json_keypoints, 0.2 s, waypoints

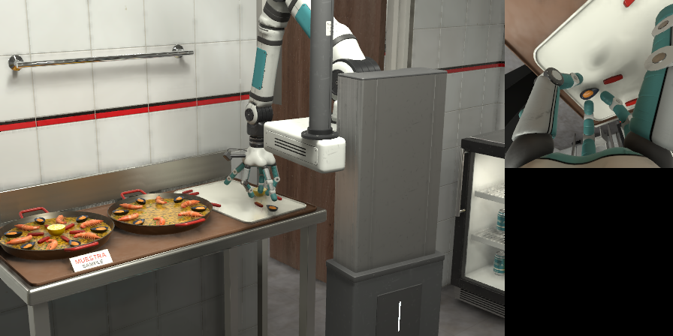R 438 75 75, 0 1 -100, 23 -97 0, 42, tips 0 -29 147, 112 -36 129, 17 23 147, -17 23 146, -109 -36 133. Base. Camera -1373 1090 705, 85 -46 -26, -48 -88 0
{"arm": {"points": [438.1, 74.5, 194.6, 431.4, 105.0, 74.8, 445.6, 45.1, 74.5], "thumb": [0.0, -28.9, 146.9], "index": [112.1, -36.2, 129.4], "middle": [16.8, 23.3, 146.6], "ring": [-16.9, 23.2, 146.4], "little": [-109.0, -35.5, 132.6]}, "base": [0.0, 0.0, 0.000]}

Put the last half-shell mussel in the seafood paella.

{"arm": {"points": [425.2, 34.1, 186.6, 420.5, 64.5, 66.7, 430.0, 4.3, 66.6], "thumb": [0.0, -28.6, 146.9], "index": [112.4, -36.4, 129.2], "middle": [16.7, 23.5, 146.6], "ring": [-16.6, 23.6, 146.4], "little": [-111.8, -36.6, 129.9]}, "base": [-0.3, -0.8, 0.000]}
